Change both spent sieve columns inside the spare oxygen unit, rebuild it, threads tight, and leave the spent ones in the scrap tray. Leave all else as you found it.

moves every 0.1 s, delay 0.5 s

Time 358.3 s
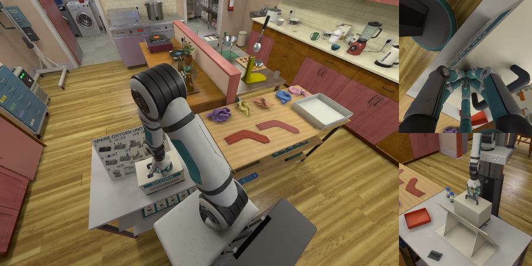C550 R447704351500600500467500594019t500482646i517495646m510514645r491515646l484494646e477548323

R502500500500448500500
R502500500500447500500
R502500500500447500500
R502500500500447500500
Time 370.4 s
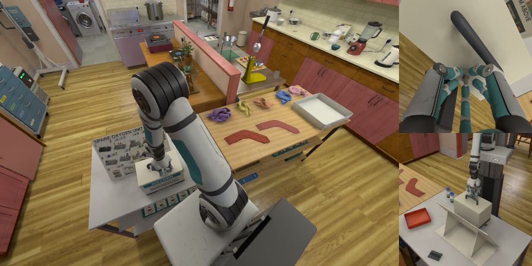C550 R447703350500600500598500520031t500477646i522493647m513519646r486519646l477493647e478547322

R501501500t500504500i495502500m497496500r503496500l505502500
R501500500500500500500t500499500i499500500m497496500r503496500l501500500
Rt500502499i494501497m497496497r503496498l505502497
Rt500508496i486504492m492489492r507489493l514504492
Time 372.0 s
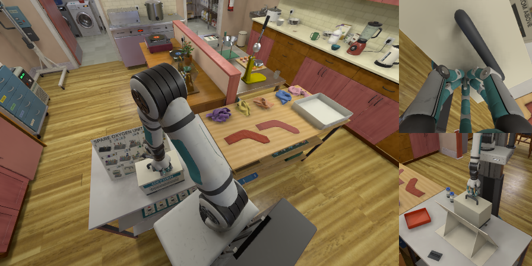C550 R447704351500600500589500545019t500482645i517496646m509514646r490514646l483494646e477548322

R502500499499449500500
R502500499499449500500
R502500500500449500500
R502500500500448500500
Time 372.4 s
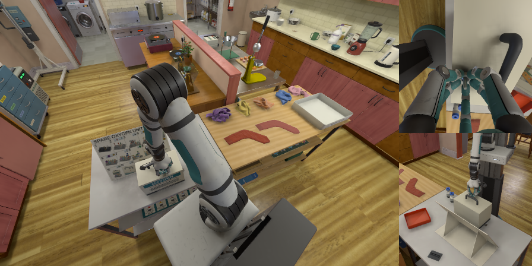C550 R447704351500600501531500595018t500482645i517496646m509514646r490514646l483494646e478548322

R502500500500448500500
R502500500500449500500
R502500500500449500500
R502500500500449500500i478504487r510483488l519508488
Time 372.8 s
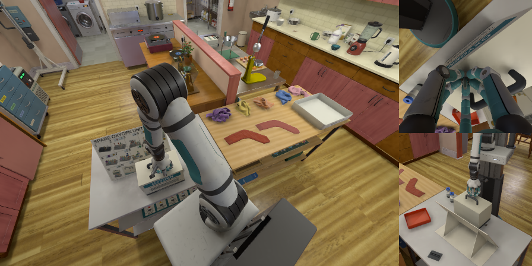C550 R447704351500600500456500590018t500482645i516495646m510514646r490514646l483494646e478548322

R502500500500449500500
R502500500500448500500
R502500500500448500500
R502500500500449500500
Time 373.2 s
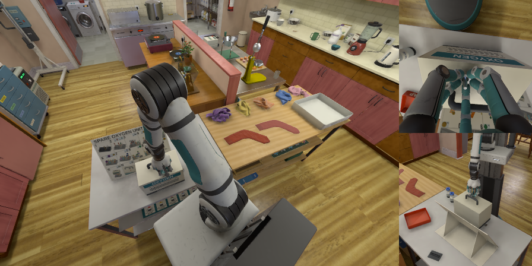C550 R447704351500600500406500533018t500482645i516495646m510513646r491514646l484494646e478548322

R502500500500449500500
R502500500500449500500
R502500500500449500500
R502501500500449500500
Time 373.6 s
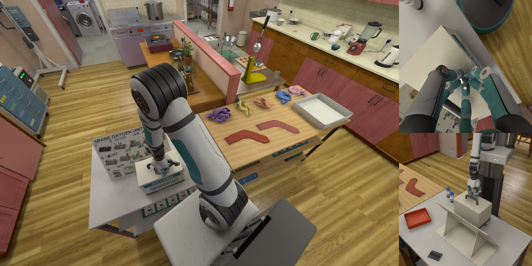C550 R447704351500600500410500457018t500482645i516495646m510513646r490514646l483494646e478548322

R502499500500462500500
R501497500500482500500
R501496500t500512493i480503488m491484489r509484489l518508489
R501498501500500501500t500504497i488504492m493491493r507491493l513504492
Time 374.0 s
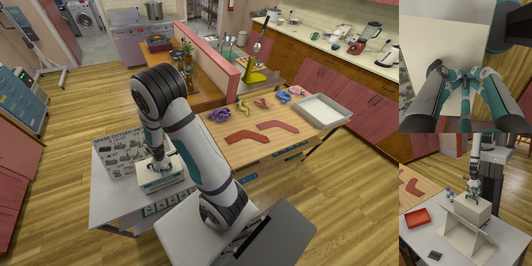C550 R447704351501600500466500406018t500482645i516495646m510513646r490514646l483494646e478548322

R501499501t500505497i487505492m492490493r507490493l514505492
Rt500506497i485506491m491489492r508489492l515505491
Rt500506496i485506490m491488491r508488491l516505490
R501499501500501500500t500505497i487505492m492490493r507490493l513504492
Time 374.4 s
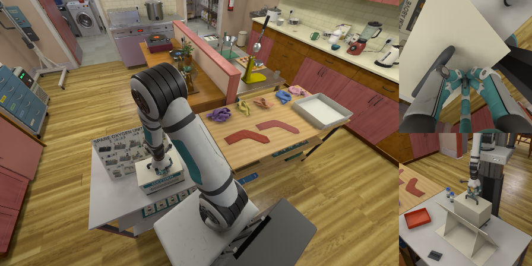C550 R447703350501600500519500402012t500487643i514495645m508511644r492512644l485495645e478547322

R502499501500502500500t500498500i496502497m498498498r502497498l504501497
Rt500492502i506499500m503506501r496505501l495498500
R502499500500502500500t500490503i509498501m505508502r495507502l492497501
R502498500500502500500i509497503m506508503r494508503l492497503
R502498499500502500500i505498502m503504502r497504502l495499502
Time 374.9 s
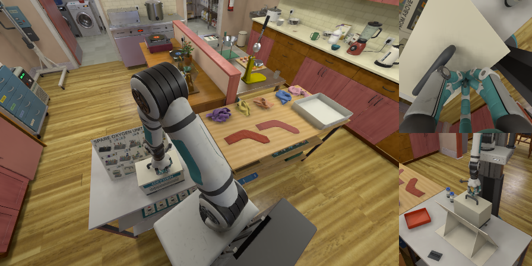C550 R447703351500600500520500402012t500487643i514495645m508511644r492512644l486495645e478547322

R502498499500515501500t500499501
R502499499500535501500
R502499500500548500500
R501499500500552500500
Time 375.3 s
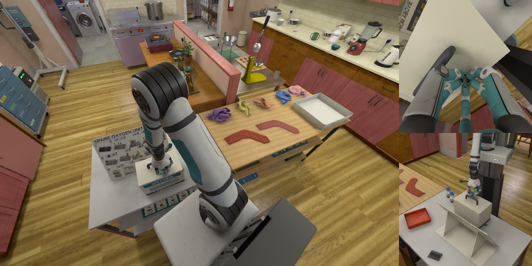C550 R447703351501600500518500402022t500480645i517494645m511515645r489515645l482494645e478547322

R501499500500552500500
R501499499500552500500
R501499500500553500500
R502499500500553500500
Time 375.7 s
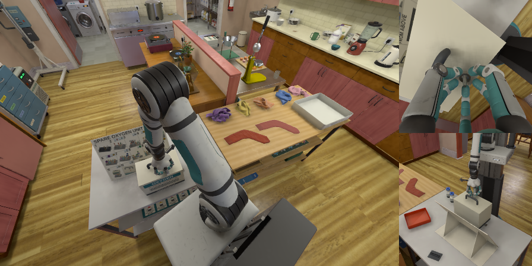C550 R448702350500600500492500400031t500477647i522493647m514519647r486519647l477493647e479547322

R502499500500552500500
R501499500500552500500
R501499500500552500500
R502500500500552500500
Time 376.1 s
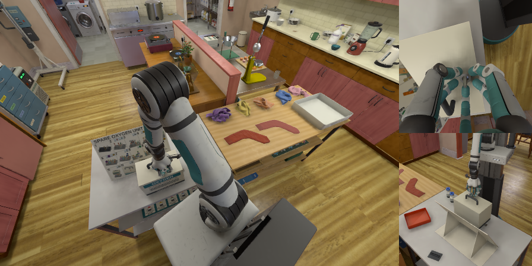C550 R447702350500600500423500436031t500477647i522493647m514519647r486519647l477493647e479547321

R502500499500552500500
R501499499500552500500
R501499500500552500500
R502499500500552500500
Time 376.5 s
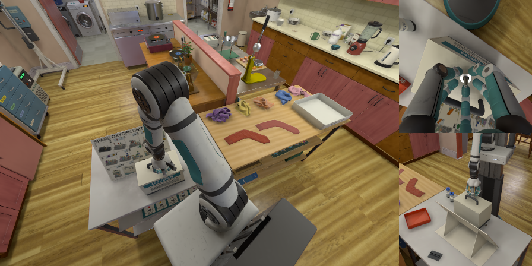C550 R447702351500600500400500510031t500477647i522493647m514519647r486519647l477493647e479547321

R502499500500552500500
R502499500501552501500
R501499500501553501500
R501500500500553500500
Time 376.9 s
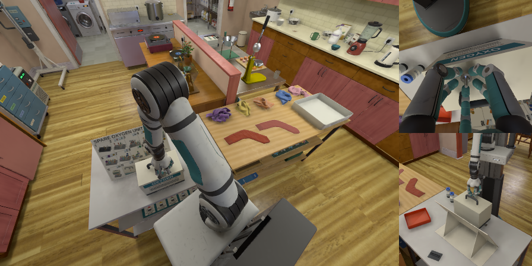C550 R448702350500600500437500578031t500477647i522493647m514519647r486519647l477493647e479547321

R501500500500552500500
R502500500500552500500
R502500499500552500500
R501500499500552500500
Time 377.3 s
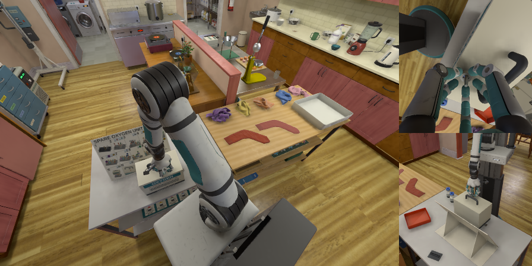C550 R448702350500600500511500599031t500477647i522493647m514519647r486519647l477493647e479547321

R501500500500552501500
R502500500500552501500
R502501500500552500500
R501501500500544500500t500503500i497501500m498497500r502497500l503501500
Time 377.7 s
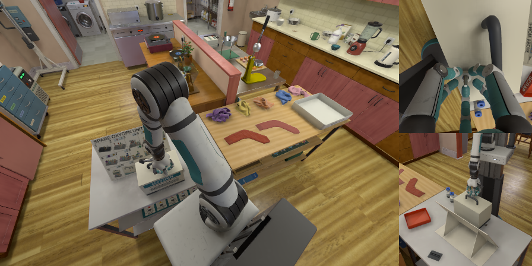C550 R448702351500600500579500562031t500477647i522493647m514519647r486519647l477493647e479547321

R501503501500524500500t500505500i495502500m497495500r503495500l505501500
R501503501500508500500t500505500i495502500m496495500r503495500l505501500
Ri495502500m496495500r504495500l505501500
Rt500500499i495502499m499499499r501499499l501500499
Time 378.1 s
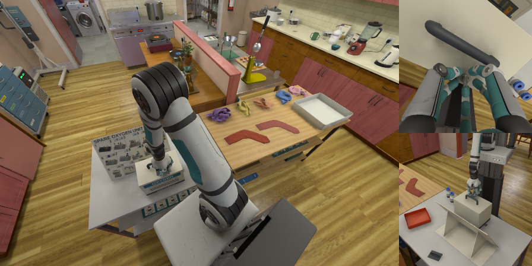C550 R448703350500600500599500487031t500477647i522493647m514519647r486519647l477493647e478547322

Rt500503498i496501498m497495497r503495497l505501498
Rt500510495i488504493m492488492r508488492l513504493
R501500500t500515493i481506488m487483488r513482488l521506488
Rt500515493m487483488r513483488
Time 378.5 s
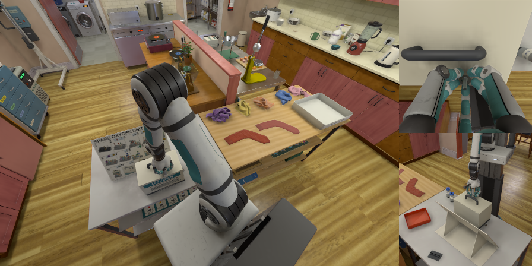C550 R447704351500600500585500448023t500480647i518494647m511515647r488516647l480494647e478548323

R501500500t500514493
hold
Rt500514492i481506488m486484487r513482487l521505488
Rt500516491i479507486m484482485r514480485l523506486
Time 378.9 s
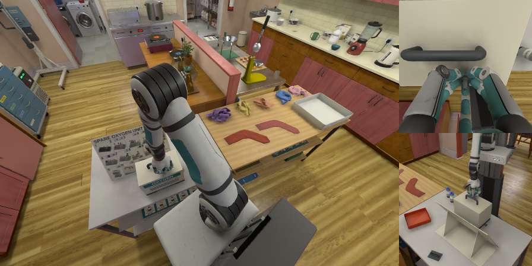C550 R447704351500600500585500448020t500482646i516495647m511514647r489515647l482495647e477548323

hold
R501500500501499500500
R501500500501482500500l523505486
R501499500500461500500
R501500500500451500500
R501500500500448500500
R501499500500448500500
R502500500500448500500i480505487m485482486r516482485l523507486
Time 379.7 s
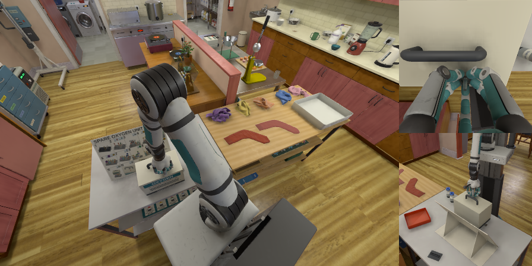C550 R447704351500600500586500449019t500483646i516495646m510513647r489514647l482495646e477548323

R502500500500448500500
R502499500500448500500
R502500500500448500500
R502500500500448500500
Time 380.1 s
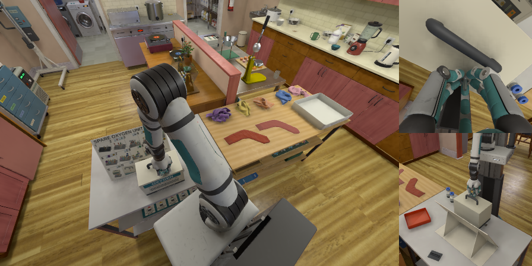C550 R447704351500600500599500513019t500482646i516496646m510514647r489514647l482494647e477548323

R502499500500448500500
R502500500500448500500
R502500500500448500500
R502499501500448500500
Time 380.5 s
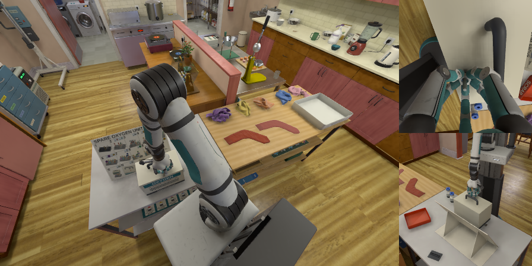C550 R447704351500600500561500579019t500482646i516495646m510513647r489514647l482495647e477548323

R502499501500448500500
R502500501500448500500
R502499501500451500500m483484486r514481486l523505486
R502497501500470500500
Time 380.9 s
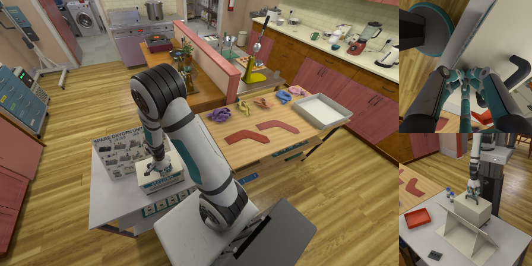C550 R447704351500600500486500599019t500482646i516494646m510513647r490514647l482495646e477548323

R502496501500490500500
R502496501
hold
hold
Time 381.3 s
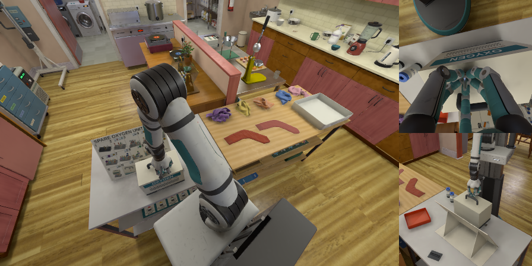C550 R447704351500600500420500560019t500482646i516494646m511513647r490514646l483495646e477548323

R502491501
R504484501
R513477504t500514492i483506490m485486488r513484488l520504488
R523473508500503500500
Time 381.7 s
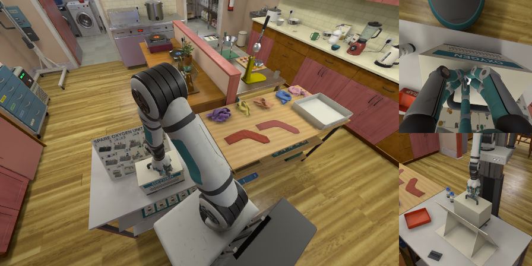C550 R447703351500600500407500536019t500482646i516495646m511513647r490514647l483495646e478548322

R534476516500505500500i483505490
R542483523500506500500
R542494530500507500500t500515491i481505488m484484487r514482486l523505486
R539504535500507500500t500516491i480506488m484483486r515481486l524505485
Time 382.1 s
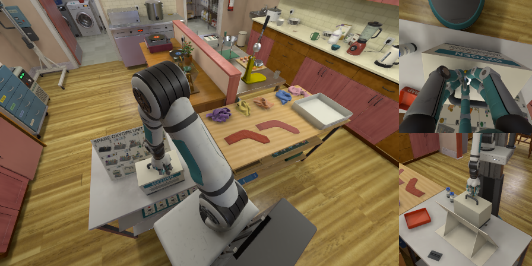C550 R448700351500600500407500536019t500482646i516495646m510514647r489514647l482495647e480546320

R533514539500507499500
R528522540500507499500
R521529539501507499500
R516533538501507500500
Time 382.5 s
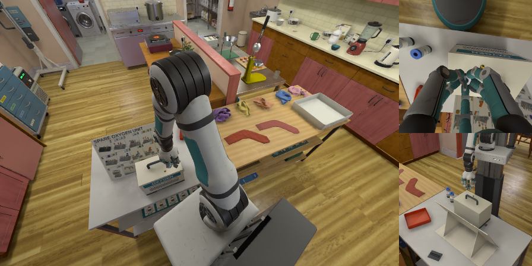C550 R461691358500600500409500542019t500482646i516495646m510514647r489514647l482494647e492539318

R511537536501507500500
R508540535501507500500
R504542532501507500500
R501544529500507500500
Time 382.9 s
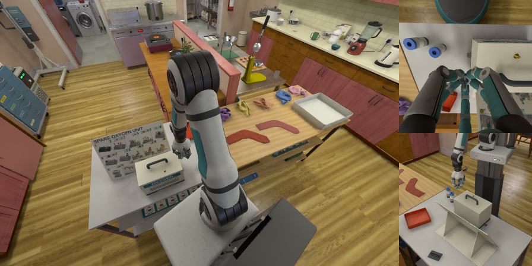C550 R475696374500600499414500551019t500482646i516495646m510514647r489514647l482494647e496544330

R499546525500507500500i480505488r516482485l523506485
R498547521501506500500
R498547515501505500500
R499544509501504500500
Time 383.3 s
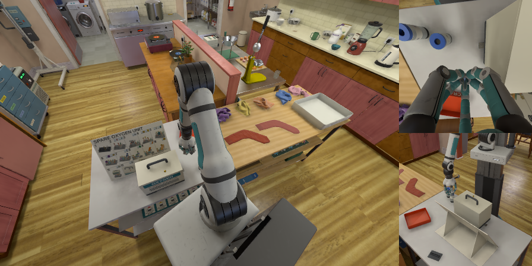C550 R480712390500600500420500560019t500482646i516495646m510514647r489514647l482494647e496559347

R500533504
R500521500
R500511499
R500504500
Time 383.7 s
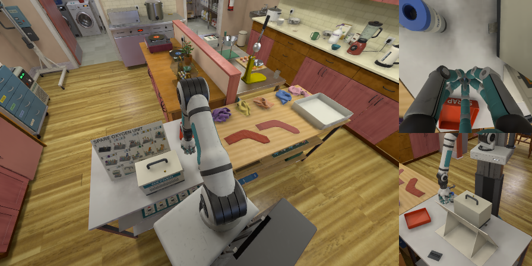C550 R480733402500600499427501568019t500482646i516495646m510514647r489514647l482495647e494578360

R500501500
hold
R501500499
hold
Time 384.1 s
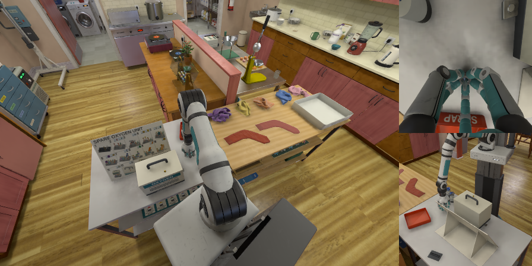C550 R480748404500600499429501571019t500482646i516495646m510514647r489514647l482495647e492592365

Rt500512493i485504491m488487490r512486490l518505489
R500500499500501500500t500504498i495501497m496495497r504495497l506502497
R500499499t500499500i501500500m500501500r499500500l500499500
hold
Rm500501500r500501500l500500499
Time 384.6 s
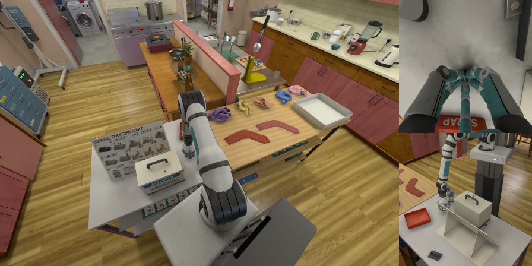C550 R480749405500600500429500571019t500482646i516495646m510514647r489514647l482495646e492593366

Rt500499500i500500499l500500499
Rt500497499i502499499m501502499r499502499l498499499
Rt500493500i507497500m505507499r496506499l494498500
Rt500492500i508497500m506508499r495507499l492497500
R501499499t500495500m504505500r497505500l495498500
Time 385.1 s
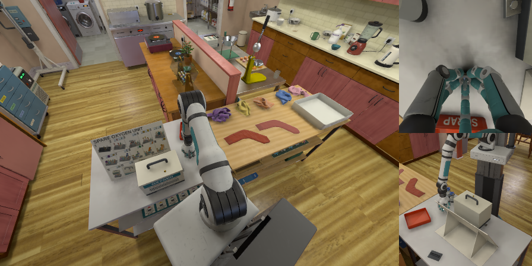C550 R480749405500600500430500571023t500480647i518494647m511515647r488515647l481494647e492593365

Rl498499500
hold
R500499499
hold
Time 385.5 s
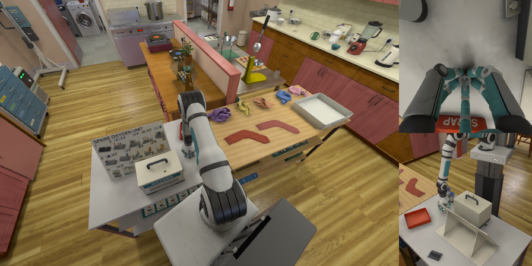C550 R480749404500600500430500571028t500477646i520493646m512517646r487518646l478493646e492593365

hold
R501492499
R501483499
R500471500
R500460499t500497500i503499500m502502500r498502500l497499500
R500451499500502500500t500494500i506498500m504505500r496505500l494498500
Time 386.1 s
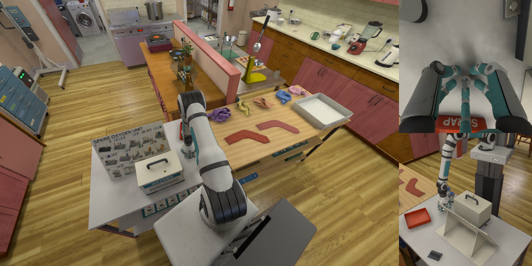C550 R480749404500600500430500571039t500472646i526491646m516522646r484522646l473491646e492593365

R500448498500503500500t500494500i507498500m504506500r496505500l494498500
R495448493500505500500
R488450487500506500500
R483453482499507500500
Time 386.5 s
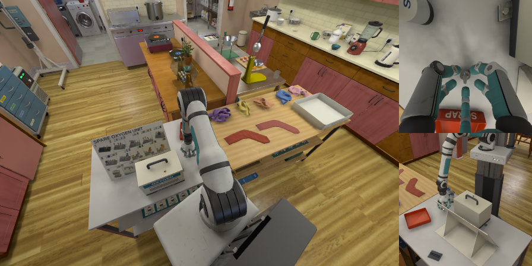C550 R480742404500600500430500571039t500472646i526491646m516522646r484522646l473491646e493587363

R480456479499507500500
R477460476500507500500
R474464473500507500500
R471469469499507500500
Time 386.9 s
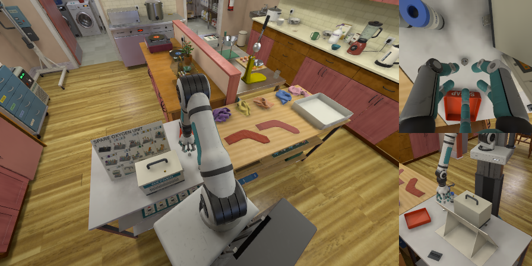C550 R479720403500600501433499574052t500466646i533489646m520528646r480527646l468490646e494569355

R469473467499507500500
R468478466499506500500
R467481465500506500500
R466485464500507501500
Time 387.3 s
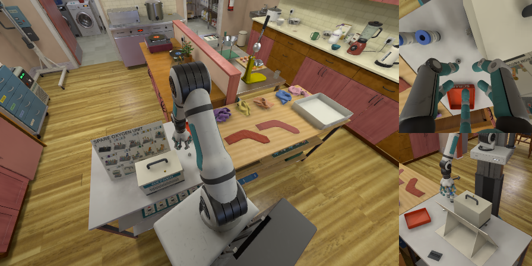C550 R470701394500600501441499581053t500465646i534489646m521528646r480528646l467489646e493554341

R466489463499507501500
R466494464499506500500
R468499467500504500500
R481505479500502501500
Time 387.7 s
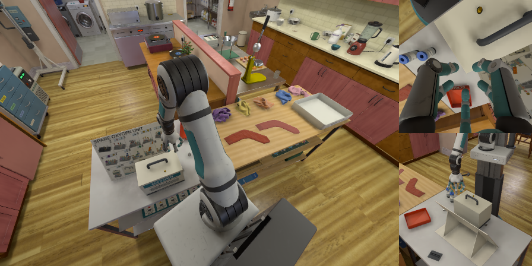C550 R456689381501600500450500587053t500465646i534489646m521528646r480528646l467489646e489546328

R495510493
R502521500
R503529501
R502528501
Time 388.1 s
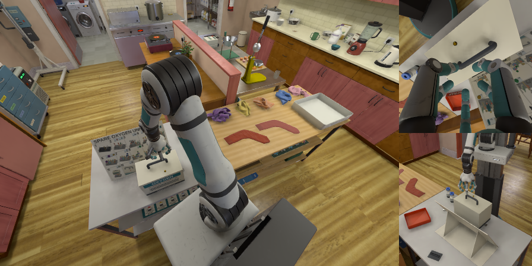C550 R440684365501600500459500591053t500465646i534489646m521528646r480528646l467489646e485542318

R501520500t500501500m499499500r501499500l501500500
R502512499t500504500i496501500m498497500r503497500l504501500
R502507499
Rt500504500m498496500r502496500l504501500
